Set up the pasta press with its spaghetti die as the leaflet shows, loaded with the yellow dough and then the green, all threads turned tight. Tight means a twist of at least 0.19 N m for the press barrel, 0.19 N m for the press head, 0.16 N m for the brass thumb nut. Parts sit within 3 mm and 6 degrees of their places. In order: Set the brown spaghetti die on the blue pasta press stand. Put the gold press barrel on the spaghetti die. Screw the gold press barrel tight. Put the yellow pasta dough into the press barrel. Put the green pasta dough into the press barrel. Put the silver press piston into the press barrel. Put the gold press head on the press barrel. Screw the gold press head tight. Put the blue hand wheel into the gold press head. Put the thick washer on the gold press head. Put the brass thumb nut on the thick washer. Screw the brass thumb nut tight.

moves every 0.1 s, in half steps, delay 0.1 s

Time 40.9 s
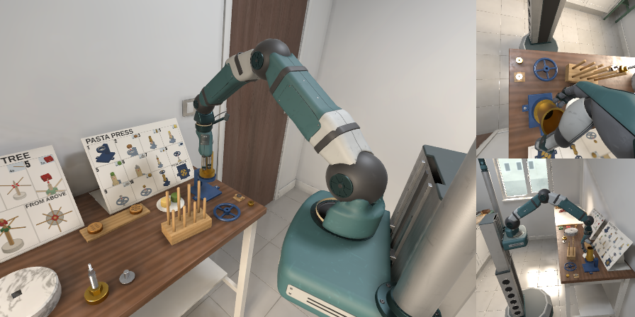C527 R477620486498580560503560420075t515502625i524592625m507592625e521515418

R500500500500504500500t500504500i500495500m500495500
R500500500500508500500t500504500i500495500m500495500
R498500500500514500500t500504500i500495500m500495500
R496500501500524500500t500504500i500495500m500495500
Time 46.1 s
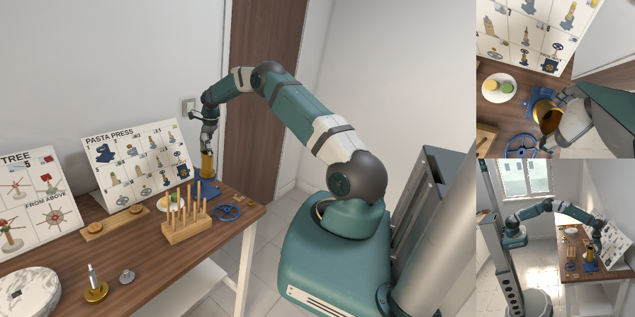C527 R476620488525580445467560573075t515502625i524592625m506592625e522528428

R492500490500388500500
R494498491500388500500
R495500489500388500500
R497500488500388500500
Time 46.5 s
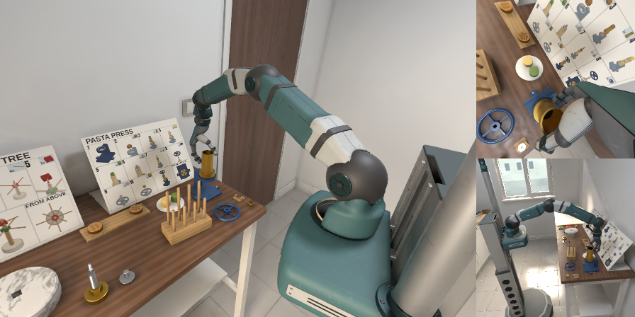C527 R476620488557580480425560526075t515502625i524592625m506592625e519531427

R499500488500390500500
R503500487500392500500
R506500489500392500500
R508498490500392500500
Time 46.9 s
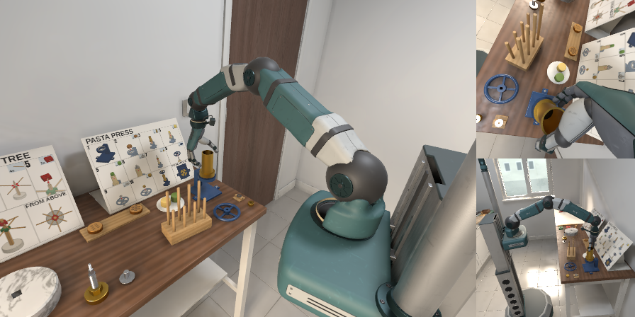C527 R476620487553580528429560464075t515502625i524592625m506592625e517526423

R508498492500394500500
R511500494500394500500
R511500495500396498500
R512500497500404498500
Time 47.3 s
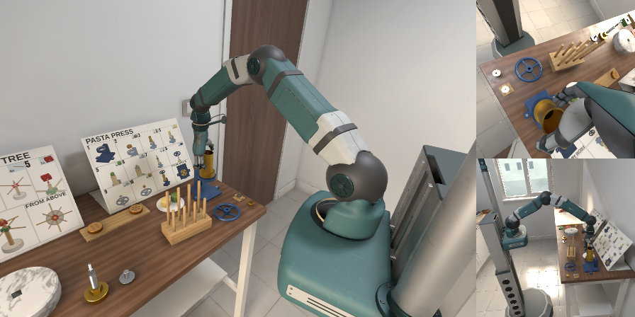C527 R476620486519580557475560424075t515502625i524592625m506592625e519519420

R506500501500440500500
R502500500500478500500
hold
hold
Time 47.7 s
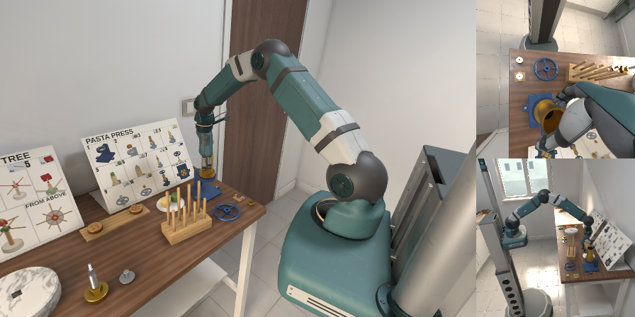C527 R477620486497580560503560420075t515502625i524592625m506592625e521515418

Rt500504500i500495500m500495500
hold
R498500500500504500500t500504500i500495500m500495500
R498500500500508500500t500504500i500495500m500495500
R498500500500514500500t500504500i500495500m500495500
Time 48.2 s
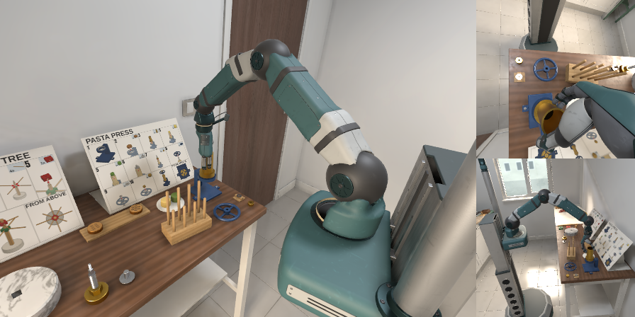C527 R477620486498580560502560420067t515505625i524587625m506587625e521515418

R498500500500526500500t500504500i500495500m500495500
R494498501500558500500t501502500i499499500m500499500
R491500504500590500500t502509500i499496500m500496500
R489500506500606500500t502516499i499493500m500492499
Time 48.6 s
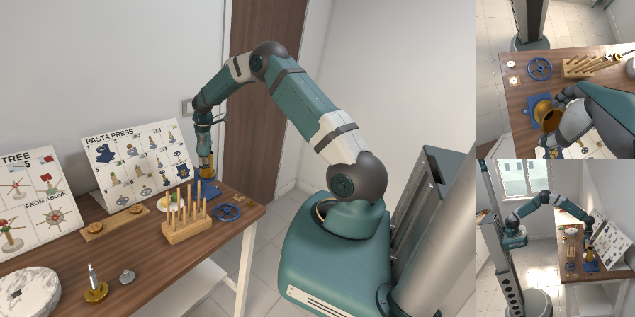C527 R477620486512580559484560422061t514507624i524583625m506585625e520517419

R490502510500612500500t502518498i499492499m500490498
R492502512500612500500t501519498i499490499m500488498
R495502513502614502500m500487498
R497502515502616502500
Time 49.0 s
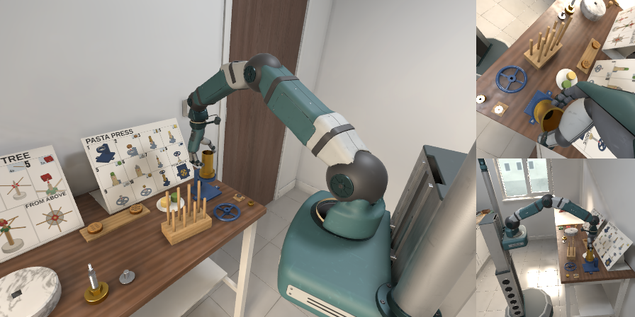C527 R476620487551580532433560456058t515510624i524582625m506585625e517525422

R500502516500618500500
R503502516500618500500
R505502515500618500500
R509502514500618500500
